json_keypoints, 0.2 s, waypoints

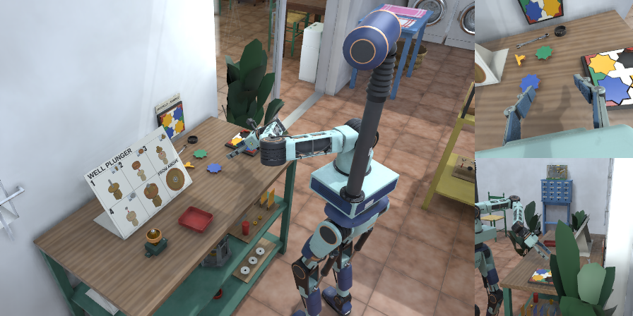R 549 200 84, 66 31 -69, 42 -91 -1, 94. Base. Camera -627 1073 1153, 64 -48 -61, -60 -80 0
{"arm": {"points": [470.3, 162.8, 166.4, 524.8, 252.1, 84.5, 573.4, 148.7, 83.7]}, "base": [0.0, 0.0, 0.000]}

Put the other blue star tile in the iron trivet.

{"arm": {"points": [457.0, 210.2, 166.5, 510.7, 300.0, 84.5, 560.0, 196.9, 83.6]}, "base": [0.2, 0.6, 0.000]}
